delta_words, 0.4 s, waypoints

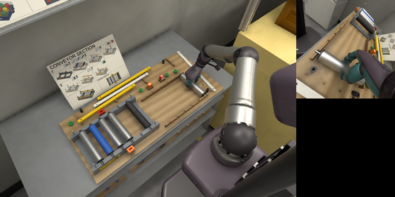R 270 1086 834, 7 100 5, -78 9 -62, 33, tips 15 23 124, 24 72 126, 6 72 126, -10 40 60, -21 40 54. Base. Camera 1130, -1 83 56, 100 1 0

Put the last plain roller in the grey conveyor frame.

R up 9 away 1 close 15t502525493i498486497m500487496r500501497l500501497 B500500500
